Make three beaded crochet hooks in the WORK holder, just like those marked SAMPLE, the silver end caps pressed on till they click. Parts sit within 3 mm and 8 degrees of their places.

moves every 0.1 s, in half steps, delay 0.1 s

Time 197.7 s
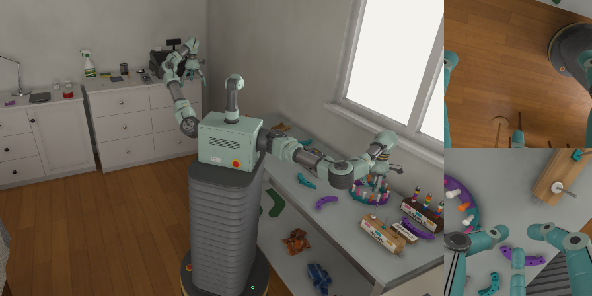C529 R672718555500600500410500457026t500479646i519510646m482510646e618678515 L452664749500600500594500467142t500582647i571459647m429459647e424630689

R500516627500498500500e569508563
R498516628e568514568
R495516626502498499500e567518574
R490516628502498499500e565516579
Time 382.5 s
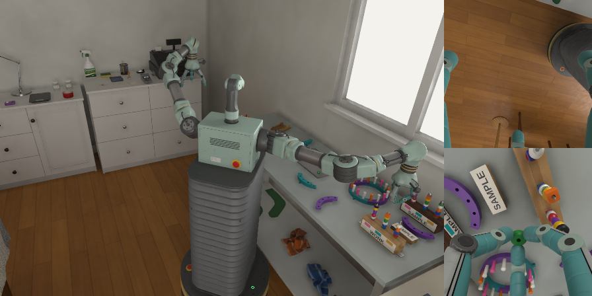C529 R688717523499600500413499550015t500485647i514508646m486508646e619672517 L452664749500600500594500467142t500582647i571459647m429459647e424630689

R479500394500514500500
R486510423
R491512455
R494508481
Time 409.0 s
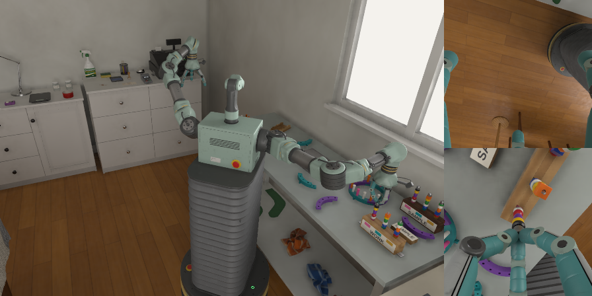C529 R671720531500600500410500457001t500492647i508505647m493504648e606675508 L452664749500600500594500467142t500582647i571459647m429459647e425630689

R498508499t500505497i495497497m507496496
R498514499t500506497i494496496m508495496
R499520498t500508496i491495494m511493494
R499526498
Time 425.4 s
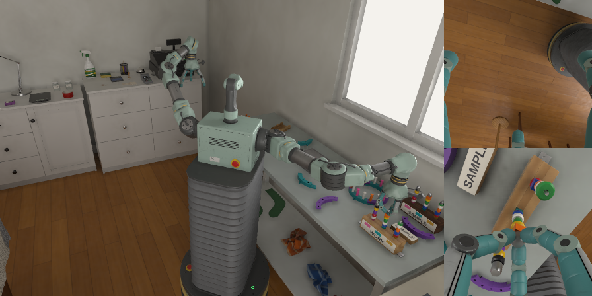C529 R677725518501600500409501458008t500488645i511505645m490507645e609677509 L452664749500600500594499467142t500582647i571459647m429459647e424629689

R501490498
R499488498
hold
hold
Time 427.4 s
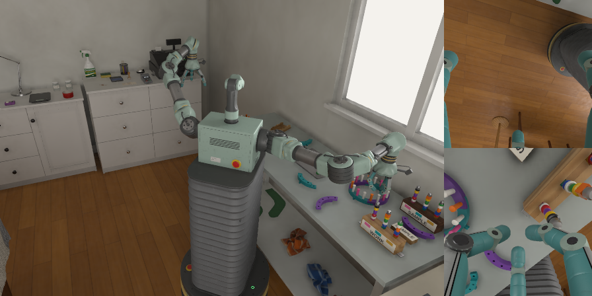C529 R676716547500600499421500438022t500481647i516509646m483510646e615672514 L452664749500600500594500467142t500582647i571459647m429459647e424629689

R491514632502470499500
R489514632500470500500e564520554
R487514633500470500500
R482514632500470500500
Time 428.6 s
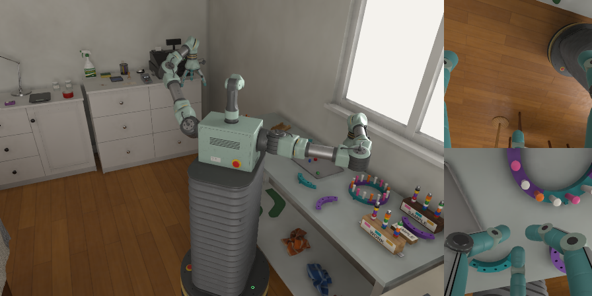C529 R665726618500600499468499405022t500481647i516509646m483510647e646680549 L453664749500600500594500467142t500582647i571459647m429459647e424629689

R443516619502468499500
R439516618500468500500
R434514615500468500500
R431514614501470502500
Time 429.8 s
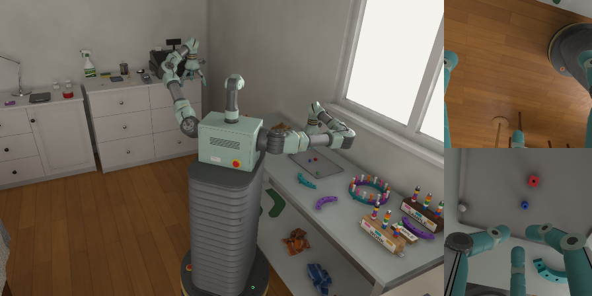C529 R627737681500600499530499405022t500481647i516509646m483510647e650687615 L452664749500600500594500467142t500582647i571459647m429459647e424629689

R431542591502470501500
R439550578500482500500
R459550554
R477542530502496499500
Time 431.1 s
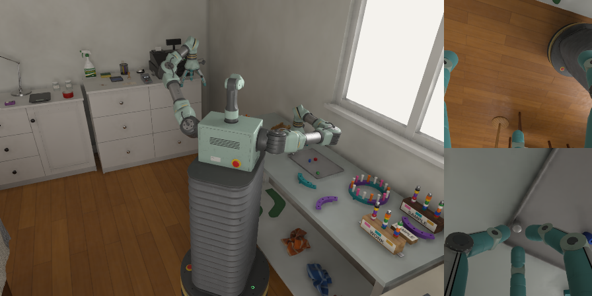C529 R615749697500600500544500410022t500481647i516509646m483510647e643694632 L452664749500600500594500467142t500582647i571459647m429459647e424629689

hold
R501498498
hold
hold
R495514497
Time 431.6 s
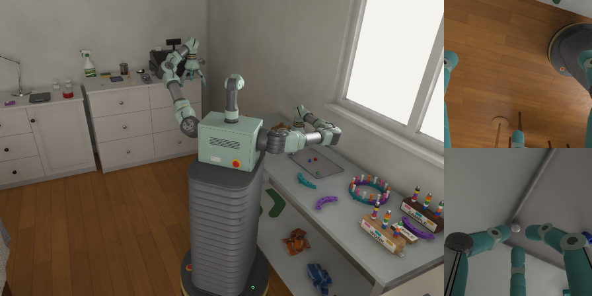C529 R615749697500600500543500410022t500481647i516509646m483510647e643694632 L452664749500600500594500467142t500582647i571459647m429459647e424629689

R490530495
R490542495
R495540497
R499528498
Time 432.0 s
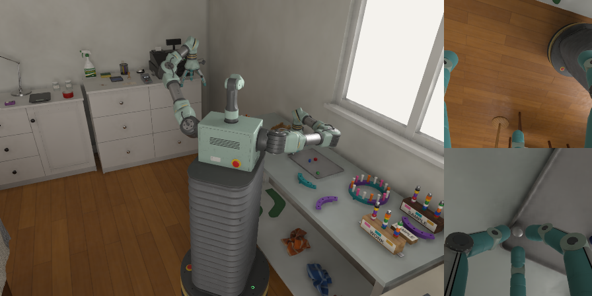C529 R614755696500600500544500410022t500481647i516509646m483510647e642698632 L452664749500600500594500467142t500582647i571459647m429459647e424629689

R501512498500502500500
R504502491
R506498484
R510496476
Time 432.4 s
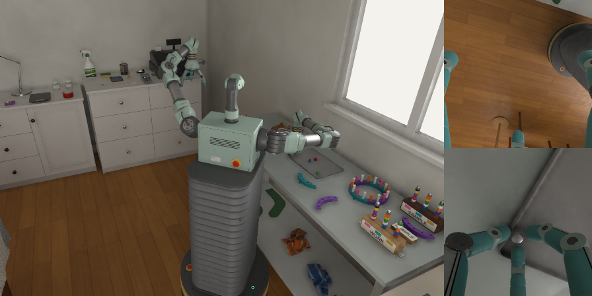C529 R614757696500600500543500410022t500481647i516509646m483510647e642699631 L452664749500600500594500467142t500582647i571459647m429459647e424629689

R511496474
R510496476
R508498479
R504502491
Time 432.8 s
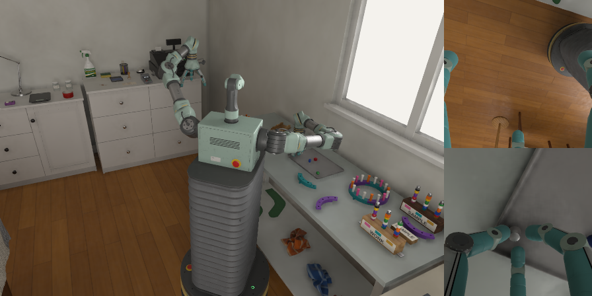C529 R616757692500600500543500410022t500481647i516509646m483510647e644699628 L452664749500600500594500467142t500582647i571459647m429459647e424629689

R500506500
R497506503
hold
hold
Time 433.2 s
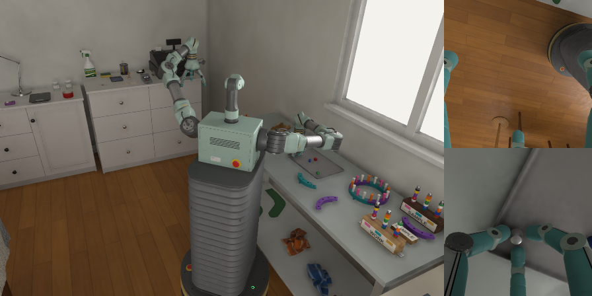C529 R616758692500600500543500410022t500481647i516509646m483510647e644699627 L452664749500600500594500467142t500582647i571459647m429459647e424629689

hold
Rt500504500i497498500m503498500
Rt500505500i496498500m504498500
Rt500505500i496498500m504498500
Rt500505500i496498500m504497500
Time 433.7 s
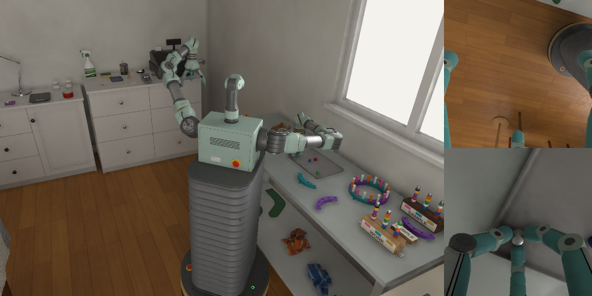C529 R616758692500600500543500410015t500485647i513508647m486508647e644699627 L452664749500600500594500467142t500582647i571459647m429459647e424629689

Rt500505500i496498500m504497500
Rt500501499i498499499m502499499
Rt500504497i494496496m506497496
Rt500505496i493495495m508496495
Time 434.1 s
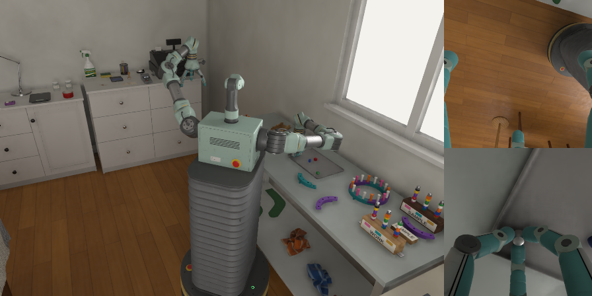C529 R616758692500600500543500410013t500486647i513507647m487507647e644699627 L452664749500600500594500467142t500582647i571459647m429459647e424629689

R499496498i493496496m507496496
R499478498t500505498i494497497
R501458496
R510428485
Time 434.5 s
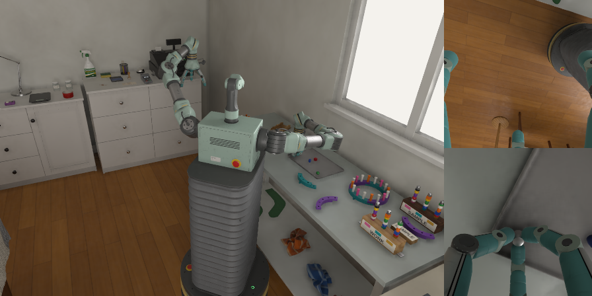C529 R616755692500600500543500410011t500487646i512507646m488507646e645698627 L452664749500600500594500467142t500582647i571459647m429459647e424629689

R522410469
R535414450500510500500
R544434437500522500500
R548454430499534502500
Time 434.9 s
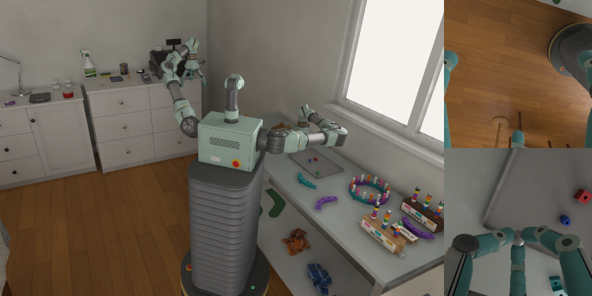C529 R621742685500600500538500407011t500487646i512507646m488507646e649690620 L452664749500600500594500467142t500582647i571459647m429459647e424629689

R551466427498542501500
R556470421500546500500
R560474414500546500500
R566478404500546500500
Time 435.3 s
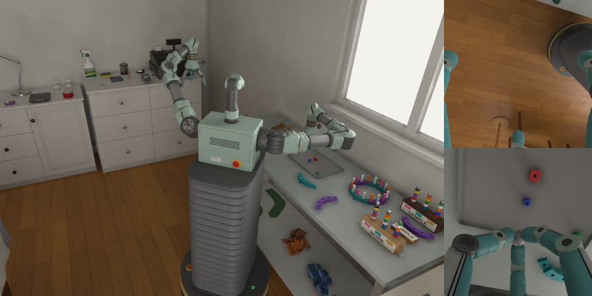C529 R630737673500600500516500401011t500487646i512507646m488507646e652688609 L452664749500600500594500467142t500582647i571459647m429459647e424629689

R568480399500546500500
R572482398500548500500
R572480398498548501500
R572480396498548501500
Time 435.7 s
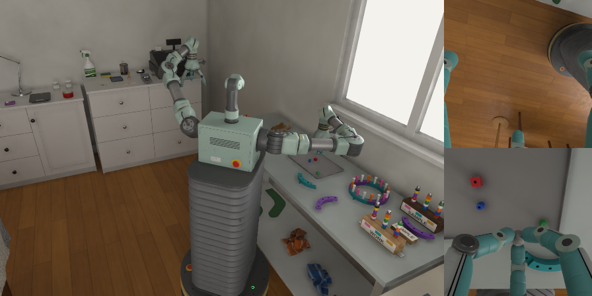C529 R642734656500600500487500401011t500487646i512507646m488507646e655685589 L452664749500600500594500467142t500582647i571459647m429459647e424629689

R569480394498546499500
R567482393499546498500
R562482392499546498500
R559480389500546500500
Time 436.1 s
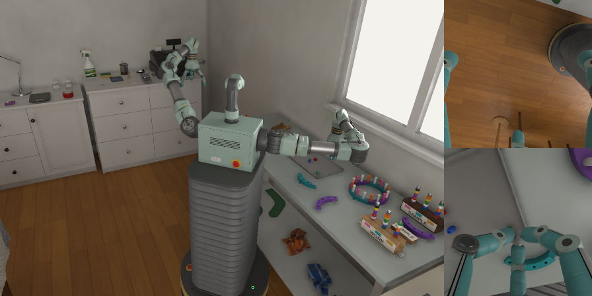C529 R655731637500600500459500409011t500487646i512507646m488507646e653682570 L452664749500600500594500467142t500582647i571459647m429459647e424629689

R555480388500548500500
R550480387500548500500
R548480386499548498500
R545480385498546499500e461488422
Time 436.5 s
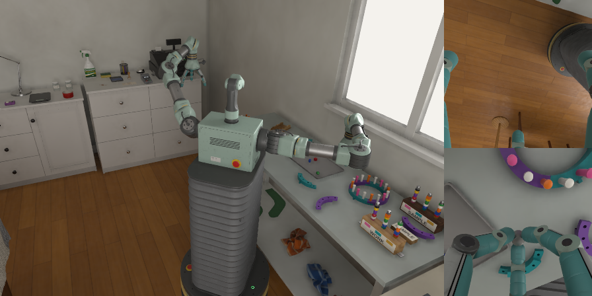C529 R665728618499600500435500424011t500487646i512507646m488507646e647679552 L452664749500600500594500467142t500582647i571459647m429459647e424629689

R541480384498546499500e457490425
R536480381500546500500e457494431
R534480380500546500500
R531480378500546500500
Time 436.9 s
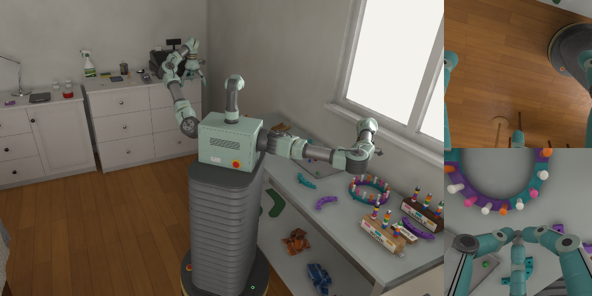C529 R672725597500600500416500446011t500487646i512507646m488507646e639677538 L452664749500600500594500467142t500582647i571459647m429459647e424630689

R526480376499548498500
R524480374499548498500e450490444
R519480374499548498500e452492449
R517480372498546501500e454490455
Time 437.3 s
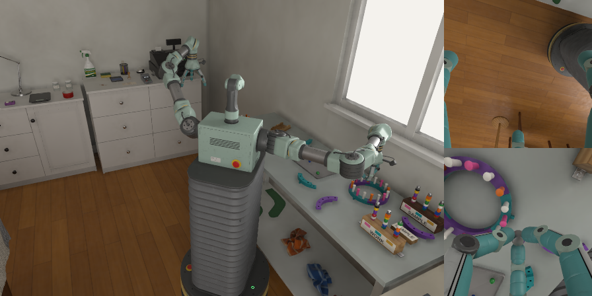C529 R678721575500600500404500473011t500487646i512507646m488507646e630675527 L452664749500600500594500467142t500582647i571459647m429459647e424629689

R512482371498546501500e452488458
R510480370498546501500e456488463
R507480369500546500500
R507480369500548500500
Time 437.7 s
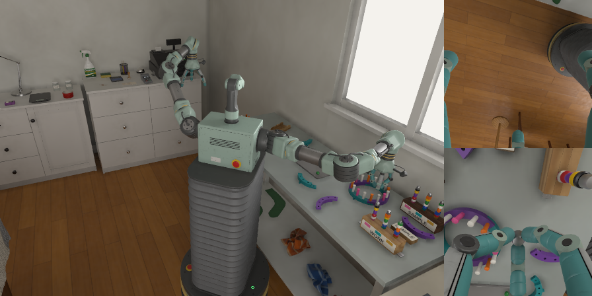C529 R680719552499600500400499501011t500487646i512507646m488507646e622673519 L452664749500600500594500467142t500582647i571459647m429459647e424629689

R507480369499548498500
R507482375498548499500
R506484384498546499500
R505488396498546501500e491494496
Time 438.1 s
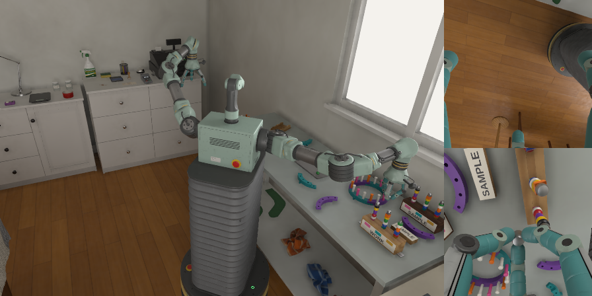C529 R682716530500600500405500530011t500487646i512507646m488507646e615670514 L452664749500600500594500467142t500582647i571459647m429459647e424629689

R505492405499544498500
R505496409499538498500
R504500413500528500500
R502508429498516501500
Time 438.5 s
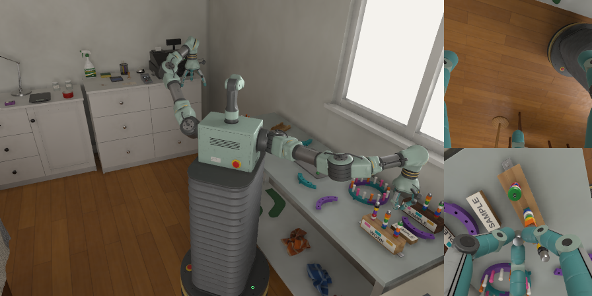C529 R683715513500600500415500553011t500487646i512507646m488507646e614669514 L453664749500600500594500467142t500582647i571459647m429459647e424630689

R502514449
R500512473
hold
R499498496
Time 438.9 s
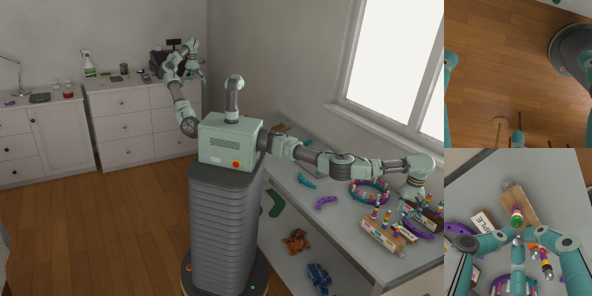C529 R684717504499600499418500557011t500487646i512507646m488507646e616669515 L453664749500600500594500467142t500582647i571459647m429459647e424629689

hold
hold
R498508494502500499500
R500518492
R500522494
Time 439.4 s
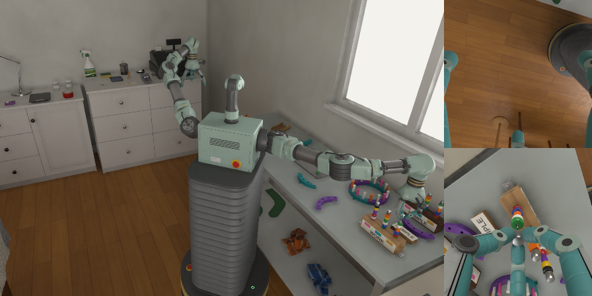C529 R684718504500600500418500557011t500487646i512507646m488507646e616670515 L452664749500600500594500467142t500582647i571459647m429459647e424629689

R500518500
R499516502
R499514502
hold
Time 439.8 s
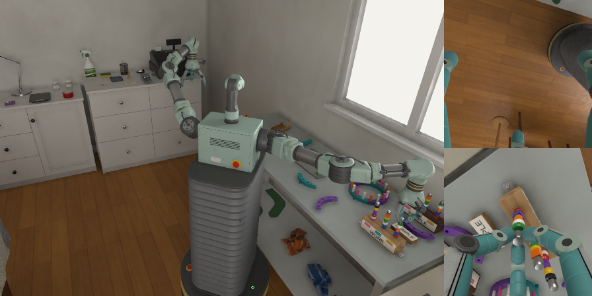C529 R684722504500600500418500557011t500487646i512507646m488507646e616672514 L453664749500600500594500467142t500582647i571459647m429459647e424629689

R498502501
hold
hold
hold
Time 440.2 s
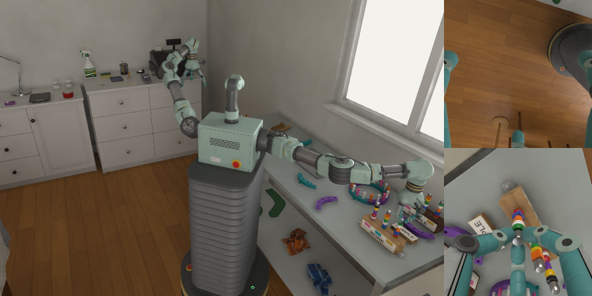C529 R685723504500600500418500557011t500487646i512507646m488507646e616673514 L452664749500600500594500467142t500582647i571459647m429459647e424630689

hold
hold
R496498499
R494498500
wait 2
R498496499
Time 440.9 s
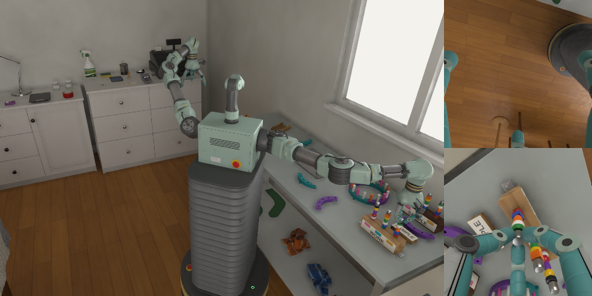C529 R684723504500600500418500557011t500487646i512507646m488507646e615673514 L452664749500600500594500467142t500582647i571459647m429459647e424630689

hold
Rt500508496i491494495m509494495
R498498499t500517491i481488487m519488487
R497502497t500526484i470482476m530482476
R497510497t500527481i468481472m532481472
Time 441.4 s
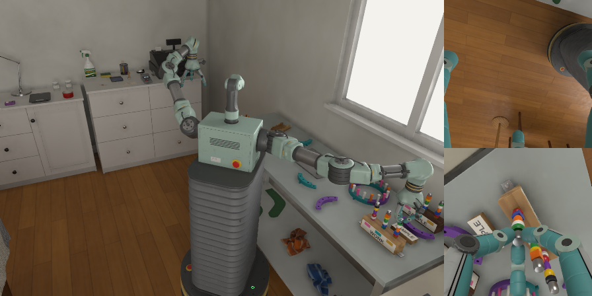C529 R684723504500600500418500557010t500488646i512506646m489506646e615673514 L452664749500600500594500467142t500582647i571459647m429459647e424630689

R497516497t500527482
R498520499e501524498
R500526500t500526483m531481473
R502526499502500499500i469482473
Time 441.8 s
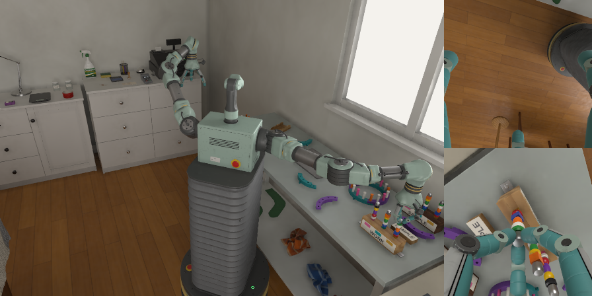C529 R684724504500600500418500557008t500489645i511506645m489506645e615675514 L452664749500600500594500467142t500582647i571459647m429459647e424629689

hold
hold
hold
R503512495
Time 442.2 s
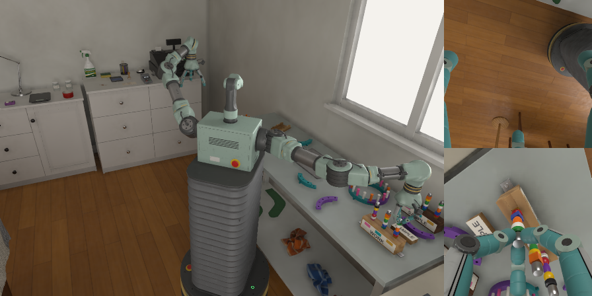C529 R683725504501600500418501557008t500488645i511505644m489506645e615676513 L451665749500600500594499467142t500582647i571459647m429459647e424629689

R503500497
R503492497
R501488498
hold
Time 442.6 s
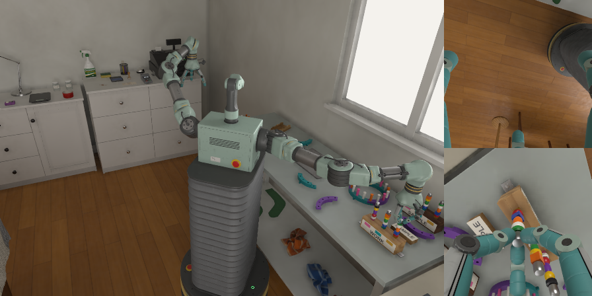C529 R684724504500600501418500557009t500488646i511505644m489506645e615675514 L452664749500600500594500467142t500582647i571459647m429459647e424629689

hold
R496492499
hold
hold
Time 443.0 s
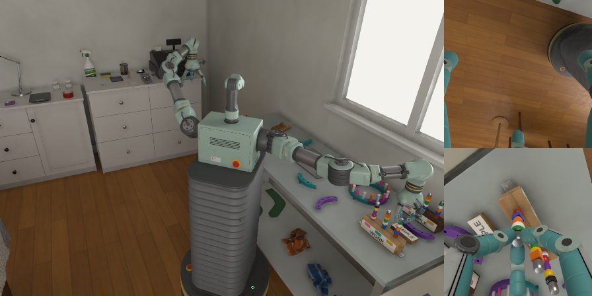C529 R684723504500600501418500557009t500488646i511505644m489506645e615674514 L452664749500600500594500467142t500582647i571459647m429459647e424629689

hold
R498502499t500521487i475486482m526486481
R498504499t500507496i491495495m510495495
Rt500499500i501500500m499500500
R498498499t500498500i501501500m498501500
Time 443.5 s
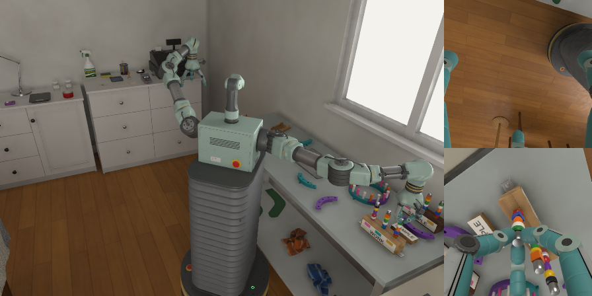C529 R684724504500600501418500557010t500487646i512506645m488506646e615675514 L453664749500600500594500467142t500582647i571459647m429459647e424629689

R498482499t500497500i502501500m498501500
R498462499t500497499i503502499m497502499
R498436499t500487500i512507501m489506500
R496416499t500486500i512508501m488507500
